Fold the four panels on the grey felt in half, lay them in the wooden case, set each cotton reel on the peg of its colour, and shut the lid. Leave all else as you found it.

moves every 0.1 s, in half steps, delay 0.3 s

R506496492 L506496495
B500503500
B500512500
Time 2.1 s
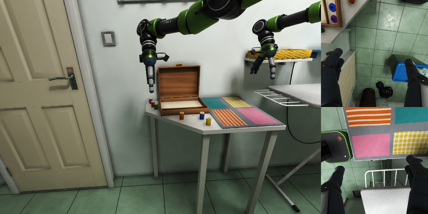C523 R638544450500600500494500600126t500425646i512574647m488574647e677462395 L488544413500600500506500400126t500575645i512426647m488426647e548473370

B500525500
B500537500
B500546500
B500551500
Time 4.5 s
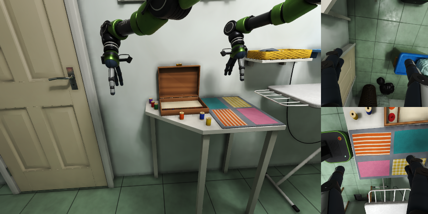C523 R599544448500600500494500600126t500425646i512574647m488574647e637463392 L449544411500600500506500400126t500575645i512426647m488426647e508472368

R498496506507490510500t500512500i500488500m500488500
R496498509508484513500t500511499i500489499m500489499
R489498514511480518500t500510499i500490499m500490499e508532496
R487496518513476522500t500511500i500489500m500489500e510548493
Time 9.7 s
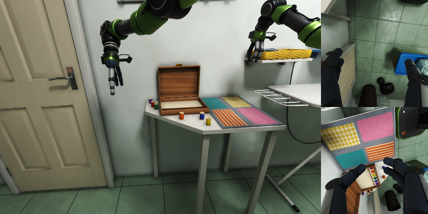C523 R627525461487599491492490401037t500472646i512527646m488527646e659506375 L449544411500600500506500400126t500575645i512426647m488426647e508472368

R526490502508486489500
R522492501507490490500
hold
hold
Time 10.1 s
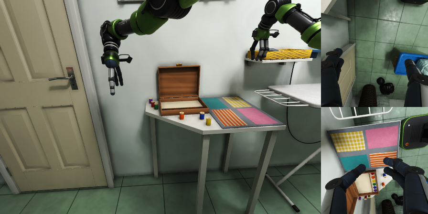C523 R633523462496600498503498400037t500472646i512527646m488527646e660508374 L449544411500600500506500400126t500575645i512426647m488426647e508472368

hold
hold
hold
hold
R505498496
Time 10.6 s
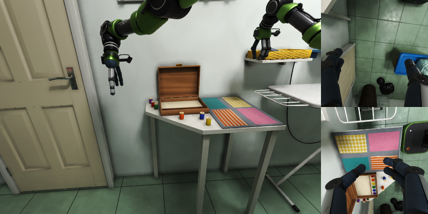C523 R635523463500600500506500400037t500472646i512527646m488527646e661508373 L449544411500600500506500400126t500575645i512426647m488426647e508472368

R506496495
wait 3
R501500498
R501504498 L506502495e499500502
R501514498e498512503 L506512495e500510503
R502526497e498526503 L506524495e499524502
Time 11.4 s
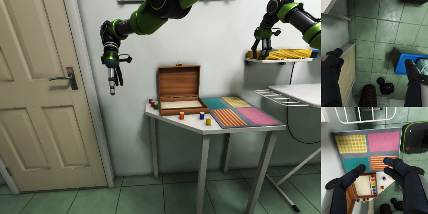C523 R635523462500600500506500400037t500472646i512527646m488527646e661509373 L449544411500600500506500400126t500575645i512426647m488426647e508472368

R502540497e498540503 L505538494e499534502
R502552497e499550502 L504550495e496536505
R501564498e500556500 L504562495e494530508
R501568498e500560500 L505566496e494528508
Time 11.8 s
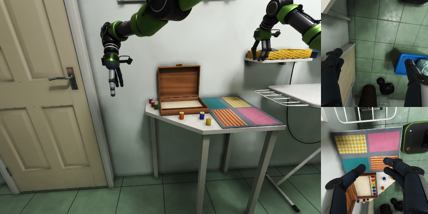C523 R635525462500600500506500400037t500472646i512527646m488527646e661510373 L449546411500600500506500400126t500575645i512426647m488426647e508474368

R504564498e500558500 L506562495e496540505
R504560498e499556502 L506554495e500550503
R504556498e499554502 L506552495e502554501
R502556497e499554502 L506554495e500552503
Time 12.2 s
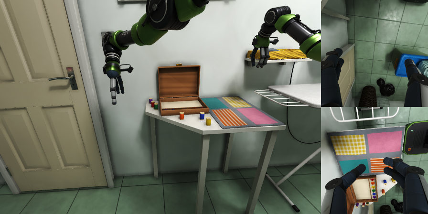C523 R635533462500600500506500400037t500472646i512527646m488527646e661520372 L449555411500600500506500400126t500575645i512426647m488426647e508480369

R502556497e499554502 L506554495e499554502
R502554497e498554503 L505552494e502558501
R501554498e498554503 L505550494e500558500
R501554498e498554503 L505552494e500558500
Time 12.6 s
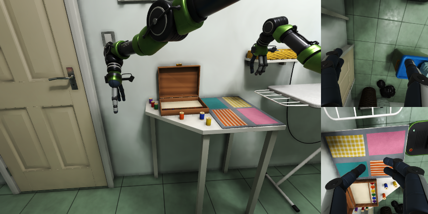C523 R635544462500600500506500400037t500472646i512527646m488527646e661529372 L449566411500600500506500400126t500575645i512426647m488426647e507488369

R501554498e498554503 L506552495e502558501
R502558497e499556502 L506556495e500552503
R502556497e499554502 L506554495e502556501
R502556497e499554502 L506552495e499552502
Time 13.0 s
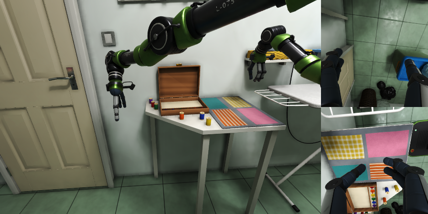C523 R635553462500600500506500400037t500472646i512527646m488527646e661538372 L449575411500600500506500400126t500575645i512426647m488426647e507497369

R503552500e499552504 L505550494e500556500
R503554500e499552504 L505552494e500554500
R503554500e499554504 L505552494e500554500
R502550497e499552504 L505546496e503566500
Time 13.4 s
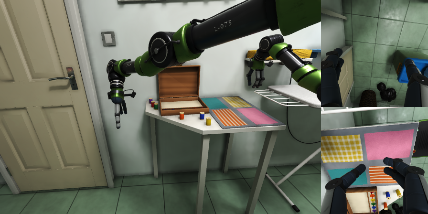C523 R635562462500600500506500400037t500472646i512527646m488527646e661548372 L449583411500600500506500400126t500575645i512426647m488426647e507507369

R502540497e498548506 L505536496e505576496
R502526497e498534506 L505524496e505560496
Le504530498
hold
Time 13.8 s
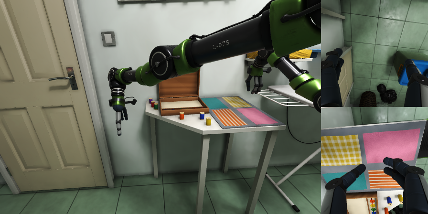C523 R635572462500600500506500400037t500472646i512527646m488527646e661557372 L449593411500600500506500400126t500575645i512426647m488426647e507516369

hold
hold
E488503
E461509
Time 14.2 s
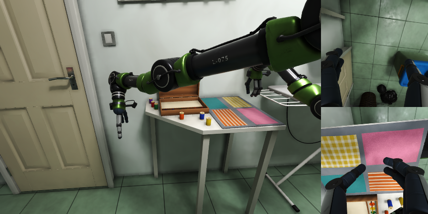C523 R635575462500600500506500400037t500472646i512527646m488527646e661561373 L449597411500600500506500400126t500575645i512426647m488426647e508524368

E429517
E405522
E402523
E421518
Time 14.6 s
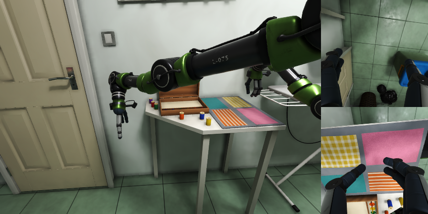C523 R635575462500600500506500400037t500472646i512527646m488527646e661561373 L449597411500600500506500400126t500575645i512426647m488426647e508524368

hold
hold
hold
hold
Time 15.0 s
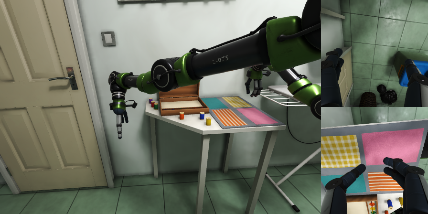C523 R635575462500600500506500400037t500472646i512527646m488527646e661561373 L449597411500600500506500400126t500575645i512426647m488426647e508524368

hold
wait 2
R504516501500498500500
R507534505
R511558508 L505496495
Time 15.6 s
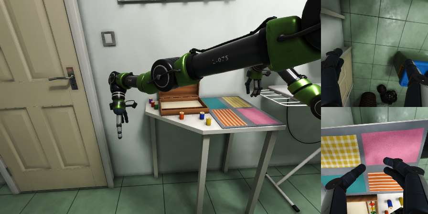C523 R635575462500600500506500400037t500472646i512527646m488527646e661561373 L449597411500600500506500400126t500575645i512426647m488426647e508524368

R511572508
R509582505
R508584503
R504576501
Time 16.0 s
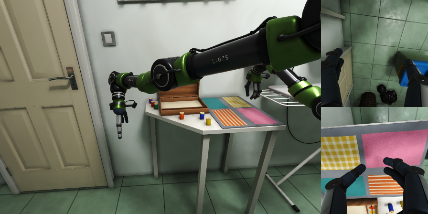C523 R636581463500600500507500400037t500472646i512527646m488527646e661562372 L449597411500600500506500400126t500575645i512426647m488426647e508524368

R502564498
R502542498
hold
hold
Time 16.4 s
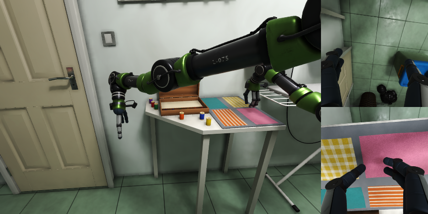C523 R637594464500600500507500400037t500472646i512527646m488527646e663565369 L449597411500600500506500400126t500575645i512426647m488426647e508524368

hold
hold
hold
R500500498
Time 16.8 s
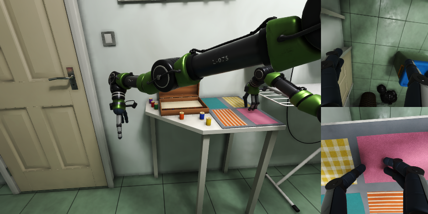C523 R637598464500600500507500400037t500472646i512527646m488527646e664566367 L449597411500600500506500400126t500575645i512426647m488426647e508524368

R500504498
R500506498
R502508498
R502508498
R502508498
R502508498
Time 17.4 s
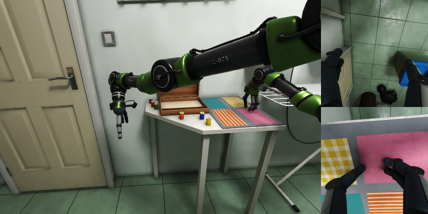C523 R637599464500600500507500400037t500472646i512527646m488527646e664567367 L449597411500600500506500400126t500575645i512426647m488426647e508524368

R502508498
R502508498
R502510498t500499500
R502498498
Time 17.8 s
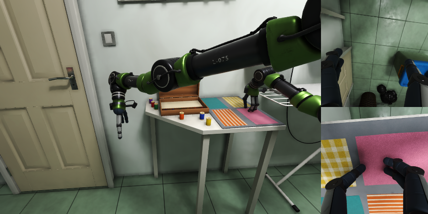C523 R637600464500600500507500400037t500473646i512527646m488527646e664567367 L449597411500600500506500400126t500575645i512426647m488426647e508524368

hold
Rt500499500
hold
hold
